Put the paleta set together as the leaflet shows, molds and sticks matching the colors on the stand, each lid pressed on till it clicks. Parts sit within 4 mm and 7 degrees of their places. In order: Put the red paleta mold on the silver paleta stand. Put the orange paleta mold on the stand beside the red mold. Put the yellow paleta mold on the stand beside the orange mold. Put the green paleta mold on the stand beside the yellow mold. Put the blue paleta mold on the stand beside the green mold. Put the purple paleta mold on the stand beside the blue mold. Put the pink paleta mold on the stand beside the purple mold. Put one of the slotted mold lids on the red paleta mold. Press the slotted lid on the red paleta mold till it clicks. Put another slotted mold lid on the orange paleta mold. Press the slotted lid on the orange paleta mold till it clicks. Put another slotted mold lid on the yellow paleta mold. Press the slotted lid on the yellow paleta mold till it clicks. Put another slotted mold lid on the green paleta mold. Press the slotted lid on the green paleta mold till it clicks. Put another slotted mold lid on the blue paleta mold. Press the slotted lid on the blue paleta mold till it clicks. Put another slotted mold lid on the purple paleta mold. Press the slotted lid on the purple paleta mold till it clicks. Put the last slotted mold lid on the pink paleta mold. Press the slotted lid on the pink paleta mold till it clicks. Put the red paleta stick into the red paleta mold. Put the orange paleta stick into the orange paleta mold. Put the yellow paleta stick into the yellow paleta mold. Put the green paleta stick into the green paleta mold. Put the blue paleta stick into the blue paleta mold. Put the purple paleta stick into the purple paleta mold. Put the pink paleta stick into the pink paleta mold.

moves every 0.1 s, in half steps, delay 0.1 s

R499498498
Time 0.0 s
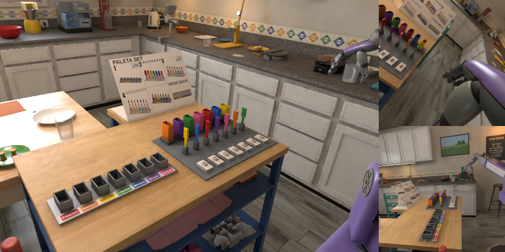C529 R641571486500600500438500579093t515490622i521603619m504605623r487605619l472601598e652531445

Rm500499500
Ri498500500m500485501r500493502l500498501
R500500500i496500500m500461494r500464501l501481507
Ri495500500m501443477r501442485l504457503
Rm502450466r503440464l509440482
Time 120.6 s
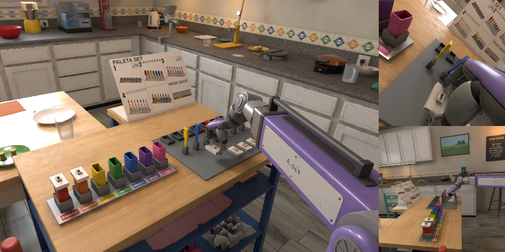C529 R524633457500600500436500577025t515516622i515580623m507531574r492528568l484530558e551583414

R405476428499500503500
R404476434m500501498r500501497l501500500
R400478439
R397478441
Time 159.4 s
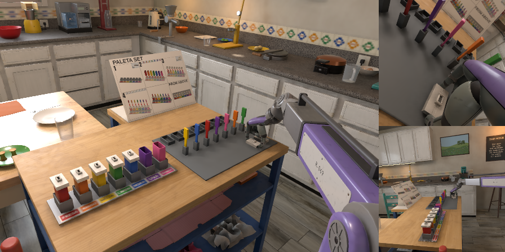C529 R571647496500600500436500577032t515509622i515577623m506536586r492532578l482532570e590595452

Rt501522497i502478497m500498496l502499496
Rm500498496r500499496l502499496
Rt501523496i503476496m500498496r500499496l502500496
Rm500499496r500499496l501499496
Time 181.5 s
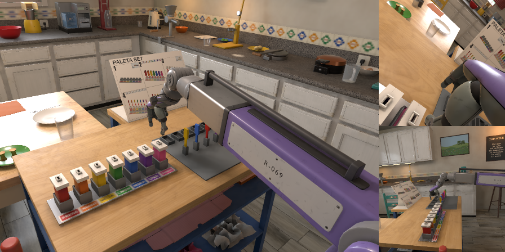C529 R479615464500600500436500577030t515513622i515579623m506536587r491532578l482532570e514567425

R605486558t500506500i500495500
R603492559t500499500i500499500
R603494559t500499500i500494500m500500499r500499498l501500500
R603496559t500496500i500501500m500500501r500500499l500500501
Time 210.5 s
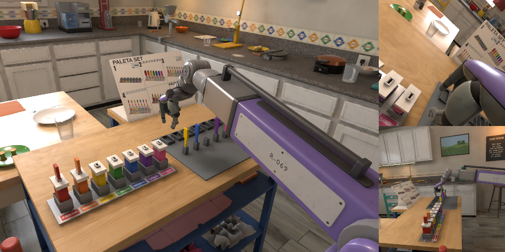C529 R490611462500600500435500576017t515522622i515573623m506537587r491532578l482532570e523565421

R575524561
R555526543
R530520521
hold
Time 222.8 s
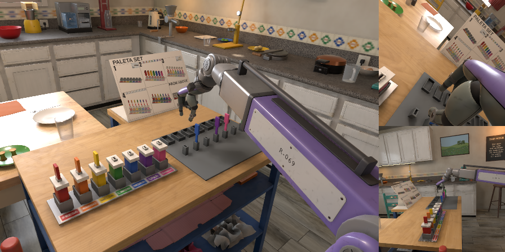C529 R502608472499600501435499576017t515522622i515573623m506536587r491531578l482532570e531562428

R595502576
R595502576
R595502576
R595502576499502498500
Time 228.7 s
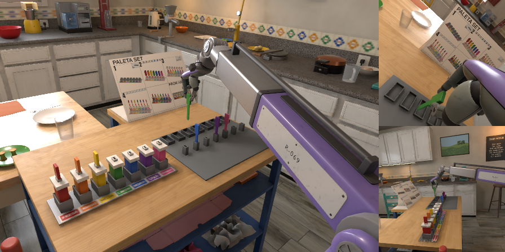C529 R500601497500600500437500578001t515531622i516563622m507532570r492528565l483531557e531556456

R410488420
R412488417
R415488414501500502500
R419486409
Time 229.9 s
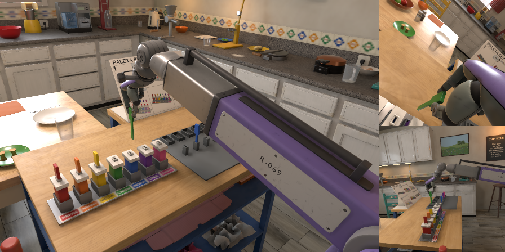C529 R456596444499600500438499579001t515531622i516563622m507532570r492528565l483531556e494552408

R448506410
R460516428
R477518453
R490510478
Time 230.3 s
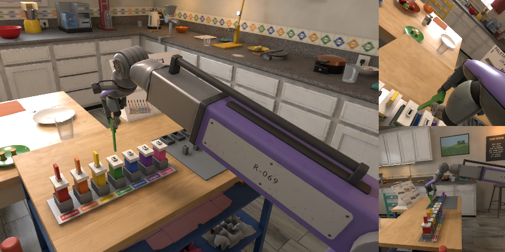C529 R446598427499600500439500579001t515531622i516563622m507532570r492528565l483531556e485554392

hold
R503498501
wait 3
R504498502
hold
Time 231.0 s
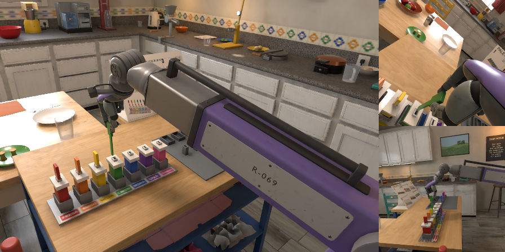C529 R445599426499600500439500579001t515531622i516563622m507532570r492528565l483531556e485554391

R504498502
hold
hold
R507496496502500499500
R512494492
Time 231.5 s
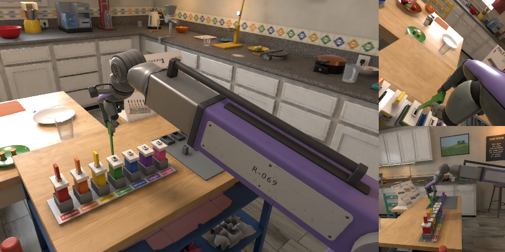C529 R445599427499600500439500579001t515531622i516563622m507532570r492528565l483531556e485554391

R512494492501502497500
R507496496
hold
hold
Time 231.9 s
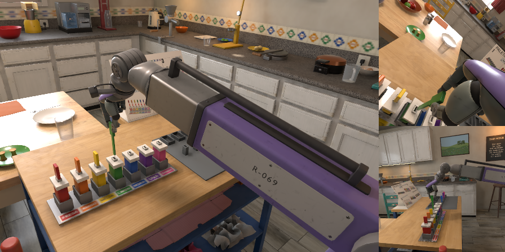C529 R447598425500600500439500580001t515531622i516563622m507532570r492528565l483531556e485554390

hold
R502502499
R500506500498498501500
R500514500
R503520501
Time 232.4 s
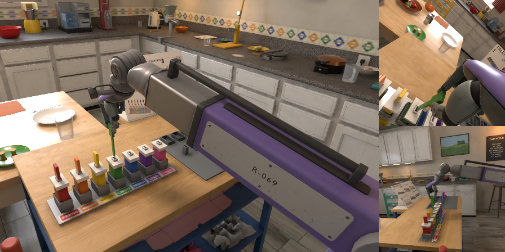C529 R446600425500600499439501579001t515531622i516563622m507532570r492528565l483531556e485555390

R503532501
R503542501
R503554501
R504562499
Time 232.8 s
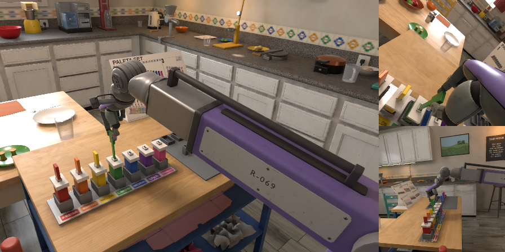C529 R446608425500600499439501579001t515531622i516563622m507532570r492528565l483531556e485562390

R503560501
R503550501
R503528501
hold
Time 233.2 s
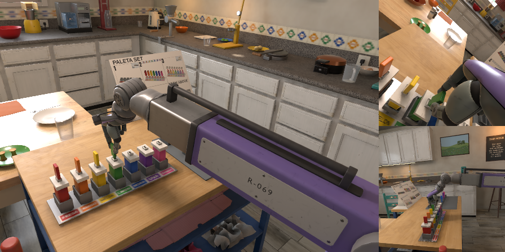C529 R446618425500600499439501579001t515531622i516563622m507532570r492528565l483531556e486570390

hold
R502498499
hold
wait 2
Rt502512496i501492498
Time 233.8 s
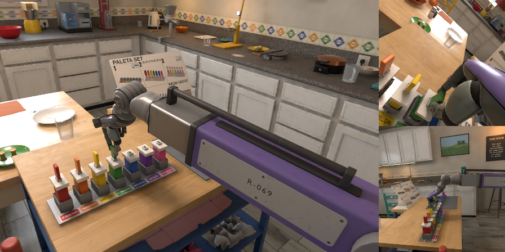C529 R446618425500600499439501579001t515531622i516563622m507532570r492528565l483531556e486570390

Rt501504499i500497500r500500499
Rt500499500i500501500r500500501
Rr499500500
Rt500499500i500501500r500500499
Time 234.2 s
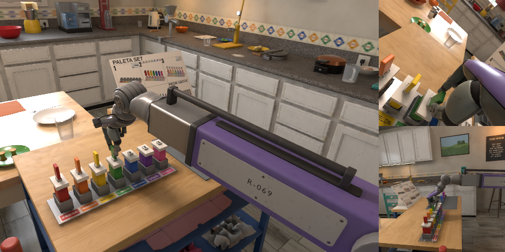C529 R446618425500600499439501579004t516529622i516564622m507532570r492528565l483531557e485570390

Ri500501500r500500499
Rt500497499i500503500
Rt500494500i500507501m500500504r500500503l500500504
Rt499496500i499506500m500501507r500500505l500500505
Ri499503500m500500509r499502508l500500509
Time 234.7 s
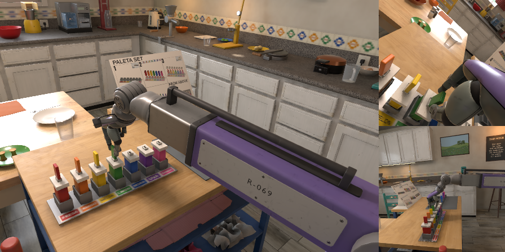C529 R446618425500600499439501579008t515526622i516567623m507532571r492528566l483531557e485570390

Rm499503510r499502506l500500505
Rr500501503l500500506
Rm500503505r500501503l500500504
Rm500501503r500501503l500500504
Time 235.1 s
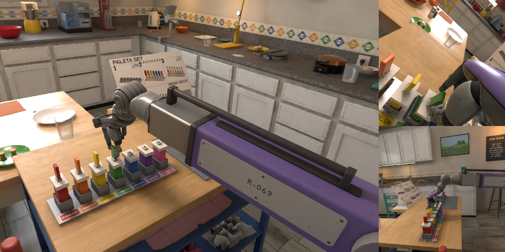C529 R446618425500600499439501579014t515524622i515571623m506535583r492530574l482531566e485570390

Rm500501503l500501502
Rr500501502l500501502
hold
Rl500501502
R503482501t500498500i500503500
R503456501
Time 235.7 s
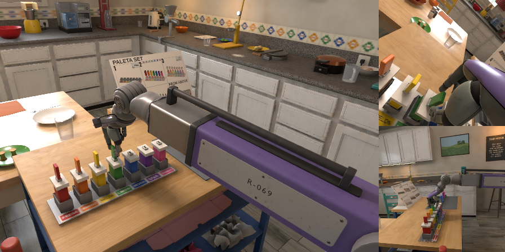C529 R446617425500600499439501579015t515524622i515571623m506536587r491532578l482532570e485570390

R518442512i500502500
R546448534
R574464559500498500500
R590482572
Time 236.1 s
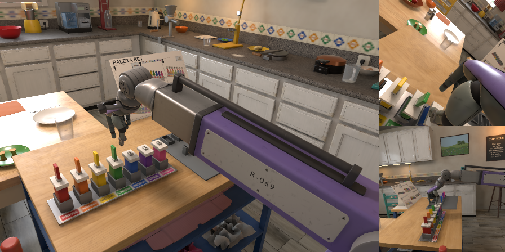C529 R451609429500600499439501579017t515522622i515573623m506536587r491532579l482532570e488563392

R595494576
R599500579501498502500
R599502579
R599506579502498499500
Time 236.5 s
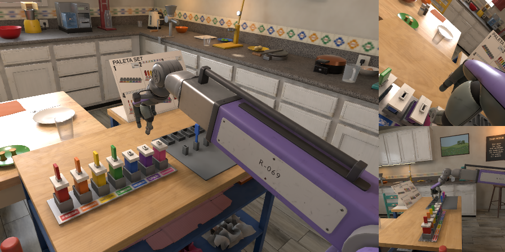C529 R471608446499600499437500578017t515522622i515573623m506536587r491532579l482532570e507562407

R599506579
R599506579
R598506577500498500500
R598508577
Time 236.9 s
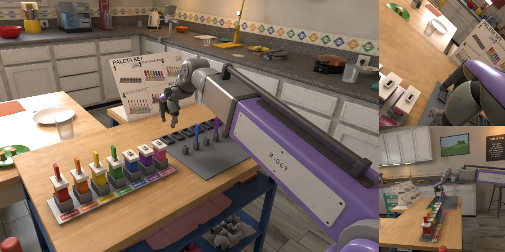C529 R490609461500600500436500577017t515522622i515573623m506536587r491532579l482532570e522563420

R598512577502498499500
R595516576
R584522567
R566528553
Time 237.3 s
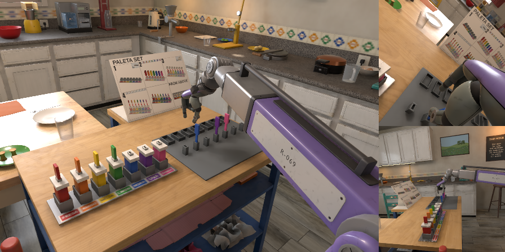C529 R506612474500600500436500576017t515522622i515573623m506536587r491532579l482532570e533565430

R541524530
R519514514
R506502501500498500500
hold
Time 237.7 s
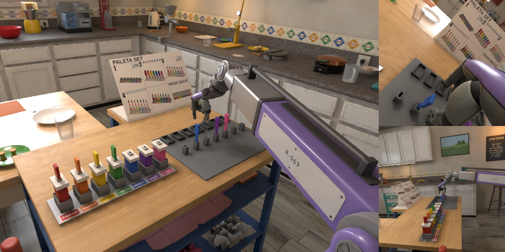C529 R513616480500600500436500576017t515522622i515573623m506536587r491532579l482532570e541568437

R501498497
R500502500
R495518503
R493536507503500501500t500502500i500498500
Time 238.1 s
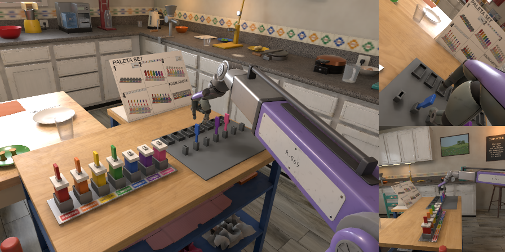C529 R513617480500600500435500576017t515522622i515573623m506536587r491532579l482532570e541569438

R492546505t500506500i500495500
R497544502i500495500
R500526500t500505500i500494500
R502512499t500504500i500494499
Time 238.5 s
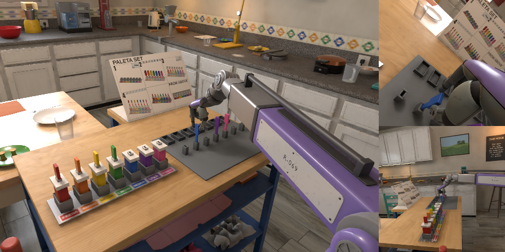C529 R511625481500600501435499576009t515528622i515567623m506536587r491532579l482532570e540576438

Rt501504500i501495499
Rt500504500
Rt500503499i500499500r500500499
Rt501509497i501493499m500499497r500499496l501500498
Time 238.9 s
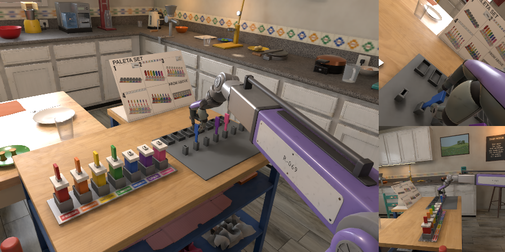C529 R511626481500600501435499576005t515530622i516565622m506536587r491532579l482532570e540577438

Rt502513495i502487497m500498496l501499496
Ri502486497m500498496r500499496l502499496
Rt501513496i502486497m500498496r500499496l502499496
Rm500498496r500499496l502500496
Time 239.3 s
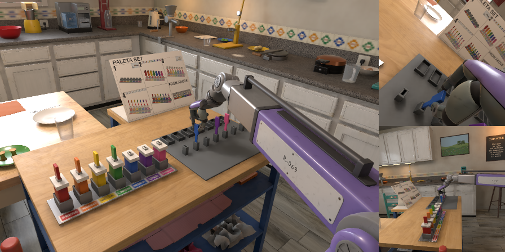C529 R511626481500600501435499576002t515531621i516564622m506534583r492531575l483531566e540577438

Rm500499496r500499496l501499496
Rt502515495m501499496r500499496l501499496
Ri501489497m501499496r500499496l500500497
R501498497m500499496r500499496l500500498
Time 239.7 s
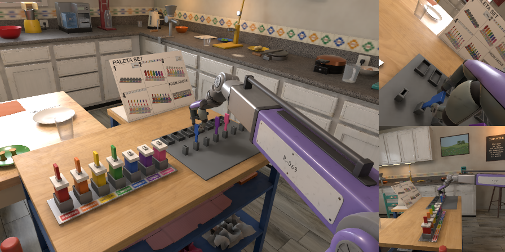C529 R511625481500600501435499576002t515530622i516562622m507533578r492529570l484530561e540577438

Rm500499496r500499496l500500498
Ri502487497m500499496r500500496l500501498
hold
Rm500500497r500500497
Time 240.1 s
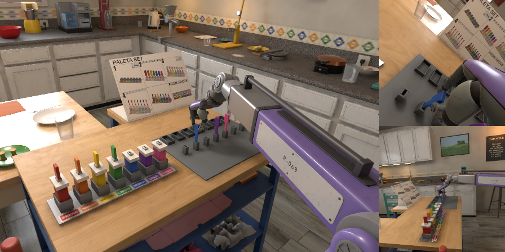C529 R511625481500600501435499576001t515531622i516563622m507531572r492529566l483531557e540577438

hold
R502486499m500501498r500500497
R502468499
R502450499
R499442498
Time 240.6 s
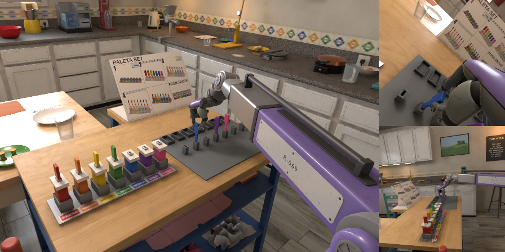C529 R511623481500600501435499576001t515531622i516563622m507532570r492529564l483531557e540575438

R497438495
R491436489
R474434474500502500500
R449438455
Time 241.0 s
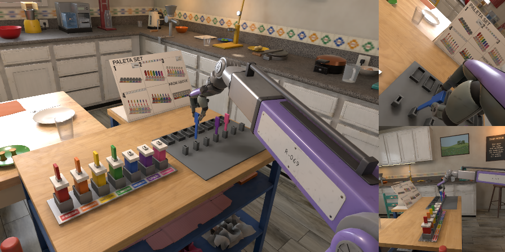C529 R510610480500600501435499576001t515531622i516563622m507532570r492529564l483531557e538563436

R428446437498502501500
R418454429498502501500
R416464426
R412468424500502500500
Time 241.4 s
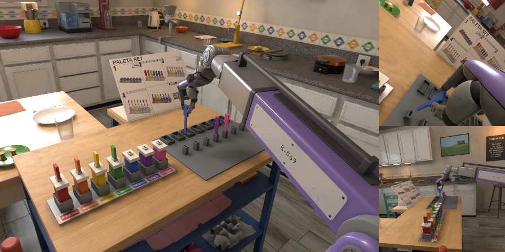C529 R498601470500600501436499577001t515531622i516563622m507532570r492529564l483531557e529557428

R413474425
R412474424500502500500
R414478423498502501500
R414482423
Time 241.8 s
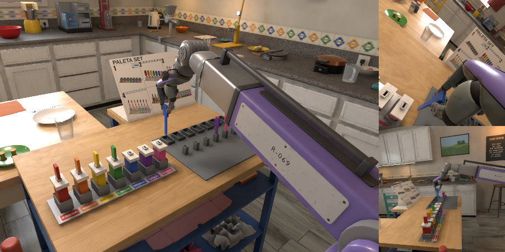C529 R479595454500600501437499578001t515531622i516563622m507532570r492529564l483531557e511551412

R412488424499502503500
R412496424
R423510433
R448526453
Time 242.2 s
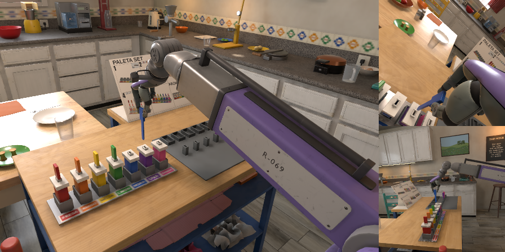C529 R462594439499600501438499579001t515531622i516563622m507532570r492529564l483531557e497551400

R472528475498502501500
R490516488
hold
hold
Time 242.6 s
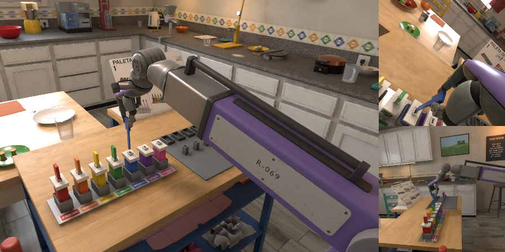C529 R456598434499600500439499579001t515531622i516563622m507532570r492529564l483531557e494554397

R503498501
hold
hold
R503498501
R504498502
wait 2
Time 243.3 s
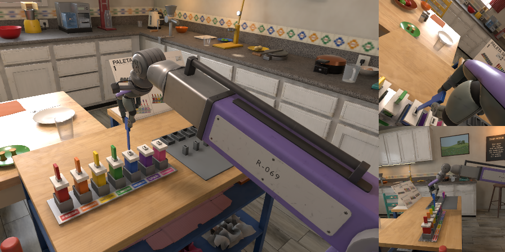C529 R456598434499600500439499579001t515531622i516563622m507532570r492529564l483531557e494554397

hold
R505502497502498499500
R507508496502496499500
R507514496502496499500
R504520499
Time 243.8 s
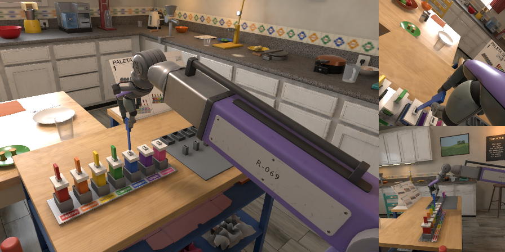C529 R457600434500600501438499578001t515531622i516563622m507532570r492529564l483531557e495556397

R503530501
R502544499
R502556499
R502562499
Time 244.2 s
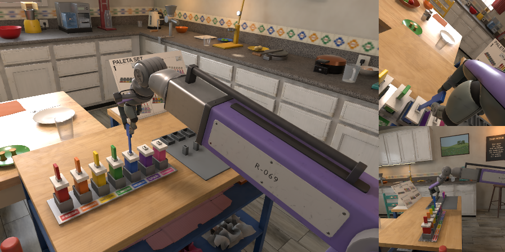C529 R457607434500600501437499578001t515531622i516563622m507532570r492529564l483531557e495562396

R503558501
R503550501
R504530499
hold
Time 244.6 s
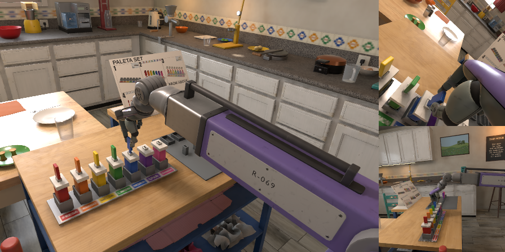C529 R457617434500600501437499578001t515531622i516563622m507532570r492529564l483531557e495569396

hold
hold
Rt502511497i501490498
Rt501504499i501497499r500500499
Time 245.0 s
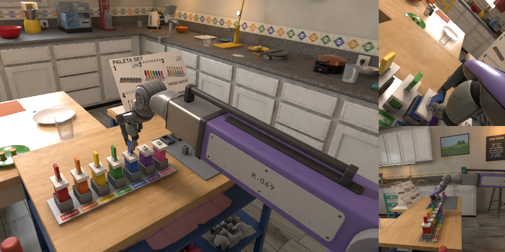C529 R457618434500600501437499578001t515531622i516563622m507532570r492529564l483531557e495571396

R502496499t500499500i500501500r500500499l500500499
Rr499500500l500500499
Ri500501500r499500500l500500501
Rt500499500i500501500r500500501l500500501
